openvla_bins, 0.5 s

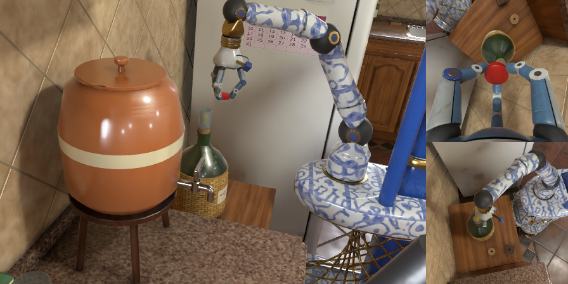R 31 -151 1353, -13 89 43, -99 -8 -15, 39, tips 0 -28 146, 23 13 146, -25 14 146. Base. Camera 959, 8 -88 -47

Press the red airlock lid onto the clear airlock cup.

94 130 152 128 146 127 44 128 128 128 128 128 128 128 127 127 128 128 128
